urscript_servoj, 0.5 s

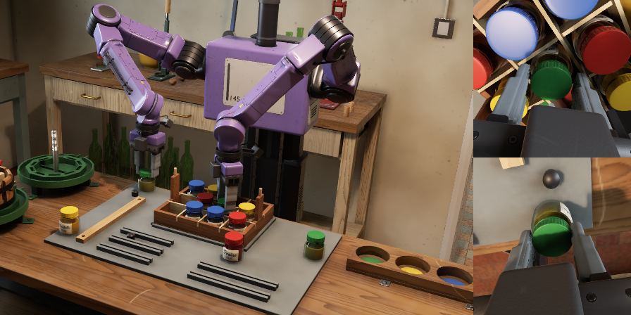R joints 141 58 19 139 71 66 -130, 336 -246 73, 0 0 -100, -4 -100 0, 43. L joints 130 5 37 108 -37 -49 29, 434 52 82, 0 0 -100, -74 -68 0, 51. Torso joints 743. Base. Camera 1813 606 789, -87 -34 -36, -38 92 6
servoj([2.4651, 1.0089, 0.3383, 2.4273, 1.2453, 1.1522, -2.2684]) # right
rq_move(139) # right
servoj([2.2642, 0.0952, 0.6476, 1.8792, -0.6488, -0.8523, 0.5088]) # left
rq_move(117) # left
set_torso([0.743])
set_base([0.000, 0.000, 0.0000])

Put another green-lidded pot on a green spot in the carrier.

servoj([2.4943, 0.9735, 0.4389, 2.3434, 1.3888, 1.2308, -2.2914]) # right
rq_move(166) # right
servoj([2.3012, 0.1691, 0.6621, 1.8308, -0.5698, -0.9728, 0.4408]) # left
set_base([0.000, 0.000, 0.0001])
